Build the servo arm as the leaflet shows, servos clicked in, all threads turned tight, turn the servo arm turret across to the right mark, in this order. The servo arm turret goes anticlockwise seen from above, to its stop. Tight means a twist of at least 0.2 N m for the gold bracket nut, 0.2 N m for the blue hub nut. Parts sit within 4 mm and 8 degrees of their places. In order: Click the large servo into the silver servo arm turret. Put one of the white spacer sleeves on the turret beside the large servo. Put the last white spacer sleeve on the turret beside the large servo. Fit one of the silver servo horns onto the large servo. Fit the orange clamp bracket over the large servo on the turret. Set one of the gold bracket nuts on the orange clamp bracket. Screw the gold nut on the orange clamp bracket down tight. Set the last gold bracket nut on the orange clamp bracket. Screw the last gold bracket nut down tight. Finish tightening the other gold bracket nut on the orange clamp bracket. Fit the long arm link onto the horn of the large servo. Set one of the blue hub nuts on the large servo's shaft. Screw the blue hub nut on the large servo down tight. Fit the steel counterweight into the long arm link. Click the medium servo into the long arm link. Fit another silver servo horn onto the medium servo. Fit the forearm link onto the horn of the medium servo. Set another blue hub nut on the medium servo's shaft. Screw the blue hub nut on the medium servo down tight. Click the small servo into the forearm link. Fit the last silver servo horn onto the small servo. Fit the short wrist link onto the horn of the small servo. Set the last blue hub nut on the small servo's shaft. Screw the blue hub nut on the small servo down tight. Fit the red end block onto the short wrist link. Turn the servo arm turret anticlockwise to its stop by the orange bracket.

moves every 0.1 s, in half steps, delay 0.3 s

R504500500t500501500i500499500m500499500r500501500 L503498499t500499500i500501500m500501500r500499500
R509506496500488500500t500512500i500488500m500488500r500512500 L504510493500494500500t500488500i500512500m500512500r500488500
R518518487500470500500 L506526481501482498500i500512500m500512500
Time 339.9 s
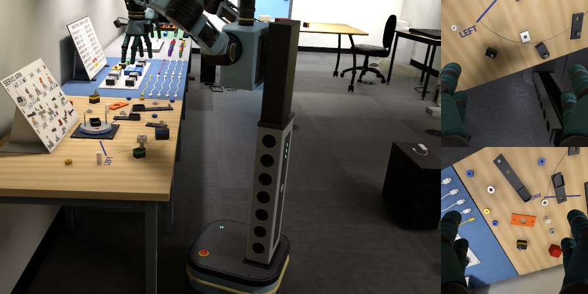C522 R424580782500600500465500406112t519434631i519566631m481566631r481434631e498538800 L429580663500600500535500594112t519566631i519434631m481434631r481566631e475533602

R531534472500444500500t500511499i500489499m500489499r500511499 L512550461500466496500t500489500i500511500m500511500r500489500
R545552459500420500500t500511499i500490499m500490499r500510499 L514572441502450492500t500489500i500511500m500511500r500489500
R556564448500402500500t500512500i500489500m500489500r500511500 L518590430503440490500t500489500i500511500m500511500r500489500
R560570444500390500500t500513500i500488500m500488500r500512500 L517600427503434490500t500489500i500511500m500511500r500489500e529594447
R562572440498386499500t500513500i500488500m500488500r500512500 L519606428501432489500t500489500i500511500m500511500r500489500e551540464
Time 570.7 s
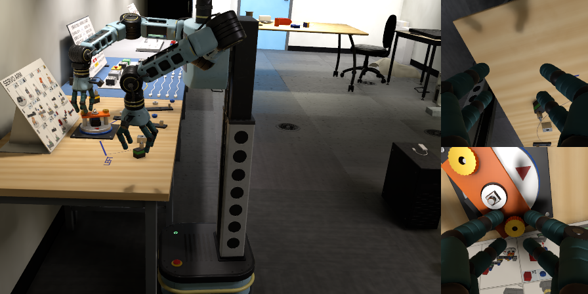C522 R370640691500600500480500402027t519478631i519521631m481521631r481479631e408565755 L442633582504598517403500524054t519535631i519465631m481465631r481535631e507541577

R501502503500394500500
R503500504500372500500
R504500502500362500500
R502498501500358500500
R502498501500356500500
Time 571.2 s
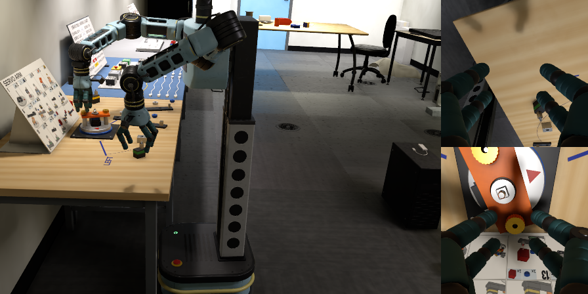C522 R370640692500600500514500401036t519474631i519526631m481525631r481475631e408565755 L442633582504598517403500524054t519535631i519465631m481465631r481535631e507541577

R503498499497366501500
R502500496496384503500
R500500491492414502500
R500498484490450501500
R499496481488478500500
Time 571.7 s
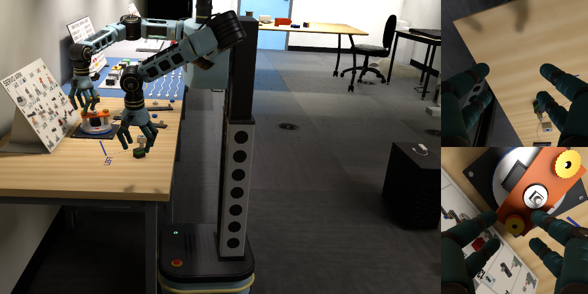C522 R370639691500600500590500456036t519474631i519526631m481526631r481475631e408567756 L442633582504598517403500524054t519535631i519465631m481465631r481535631e507541577

R501496482490494501500
R502502488492498502500
R503514495495500502500
R503520499
R502520501
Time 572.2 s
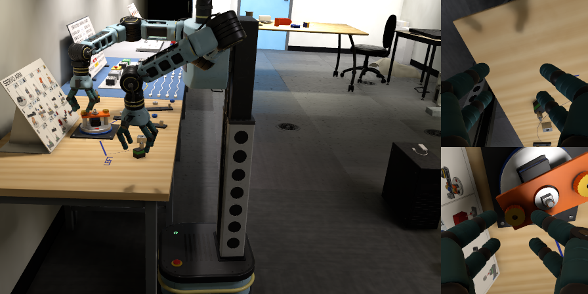C522 R370639688500600495600499493036t519474631i519526631m481526631r481475631e408568756 L442633582504598517403500524054t519535631i519465631m481465631r481535631e507541577

R502512501
hold
hold
hold
R501500503t500504500i500495500m500495500r500505500
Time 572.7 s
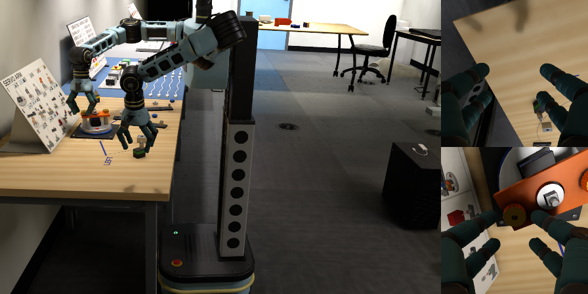C522 R370642687500600492600500494036t519474631i519526631m481526631r481475631e408570756 L442633582504598517403500524054t519535631i519465631m481465631r481535631e507541577

hold
Rt500504500i500495500m500495500r500505500
R504500502t500504500i500495500m500495500r500505500
Rt500504500i500495500m500495500r500505500
Rt500504500i500495500m500495500r500505500
Rt500499500i500501500m500495500r500505500
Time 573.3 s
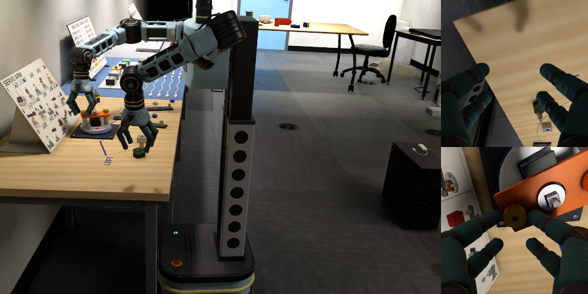C522 R370643687500600492600500493028t519477631i519522631m481522631r481478631e408570756 L442633582504598517403500524054t519535631i519465631m481465631r481535631e507541577

Rm500495500r500505500
Ri500500499m500495500r500505500
Rm500495500r500505500
Rm500495500r500505500
Rm500495500r500505500
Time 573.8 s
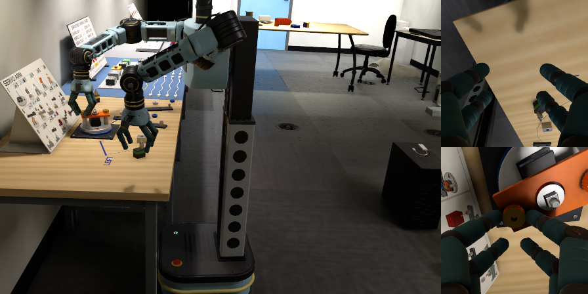C522 R370643687500600492600500493024t519479631i519520632m481514631r481486631e408570756 L442633582504598517403500524054t519535631i519465631m481465631r481535631e507541577

Rm500495500r500505500
Ri500499500m500499500r500501500
Rt500511497i500483494m500485492r500515492
Rt500521492i500469485m500472481r500528481
Rt500526487i500461476m500465472r500535472
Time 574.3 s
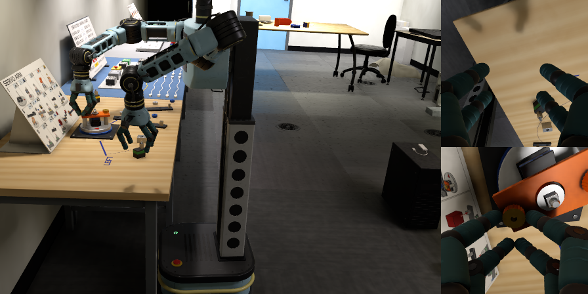C522 R370643687500600492600500493024t519479631i519520631m481507631r481493631e408570756 L442633582504598517403500524054t519535631i519465631m481465631r481535631e507541577

R496498503500504500500
R492498502500510500500t499525487i500461475m500465472r500535472
R488498505500516500500
R483498507499522502500i500461475
R480500507499526502500
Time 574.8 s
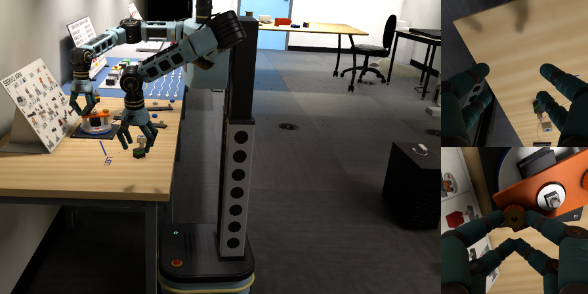C522 R370643687500600492600500492018t519483629i519517631m481505630r481495630e408570756 L442633582504598517403500524054t519535631i519465631m481465631r481535631e507541577

R476500510501530503500t501522489
R476500510501530503500
R479500509501530503500t501518491i500457473
R481500510499530502500
R483500511499528502500t500515493
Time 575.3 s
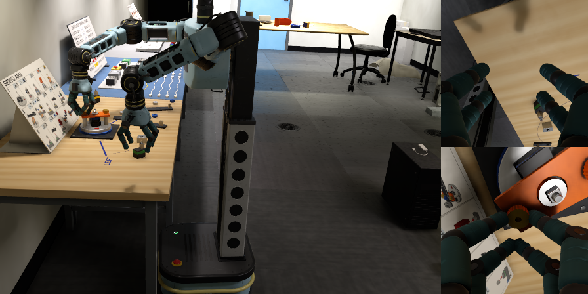C522 R368643687499600492598499478018t518487628i519521631m481505630r481495630e408571755 L443633582504598517403500524054t519535631i519465631m481465631r481535631e506541577

R488500509501526503500t499518490e501488503
R491500509501526503500
R494500506501522503500
R496500503501518503500
R498500504501512503500
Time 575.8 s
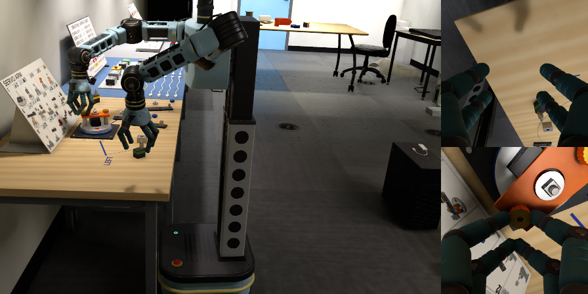C522 R367643688498600492590499457017t518489628i519522632m481505630r481495630e408570755 L443633582504598517403500524054t519535631i519465631m481465631r481535631e506542577

hold
hold
Rt501519490i500457474
hold
hold
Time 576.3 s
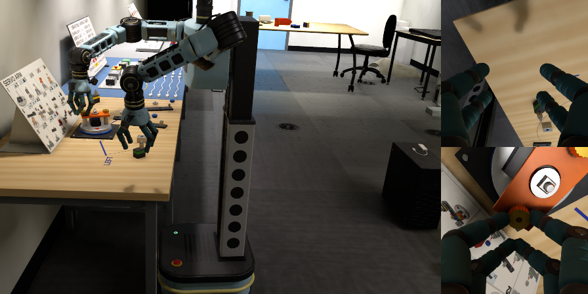C522 R367643688497600493585499448017t518488628i519522631m481505630r481495630e408569755 L442633582504598517403500524054t519535631i519465631m481465631r481535631e506542577

R495500504499516502500
R494500506499532502500
R493500508499544502500
R494500511501548503500
R494500511501550503500
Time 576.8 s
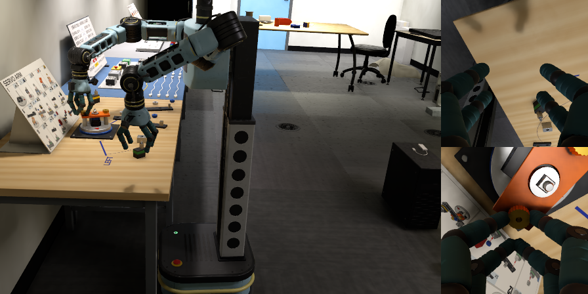C522 R367643688496600493583499444017t519488628i519522631m481505630r481495630e408569755 L442633582504598517403500524054t519535631i519465631m481465631r481535631e507542577

R494500511501548503500
R495500509499534502500
R496500507500520500500
hold
hold
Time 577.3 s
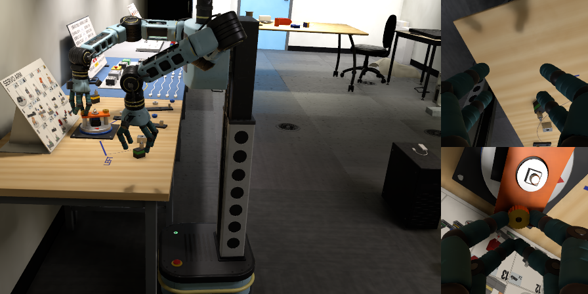C522 R366643690494600495561500421017t518488628i519521631m481505630r481495630e408568756 L442633582504598517403500524054t519535631i519465631m481465631r481535631e507542577

hold
R498500508501516503500
R497500510501532503500
R498500512501544503500
R498500512499548502500t501520489i499457475
R499500511500536500500
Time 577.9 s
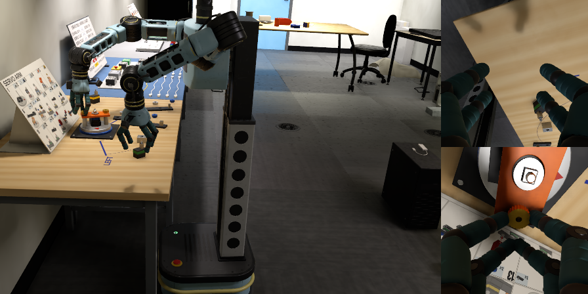C522 R366643690494600495556499417017t518488628i519521631m481505630r481495630e408568755 L442633582504598517403500524054t519535631i519465631m481465631r481535631e507542577

hold
Ri499457475
Ri499457475
Ri499457475
Ri499457475
